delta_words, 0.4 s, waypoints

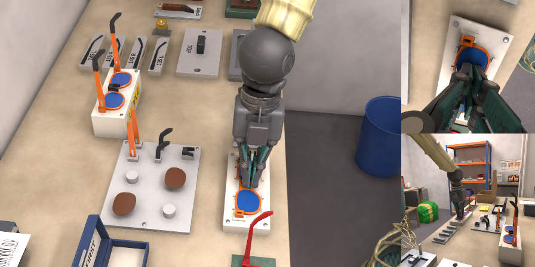R 104 636 573, -2 99 -15, 99 0 -10, 2. Camera 684, 1 69 73, 100 -2 0

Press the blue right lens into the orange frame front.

R right 1 down 14 tipaway 0 close 2
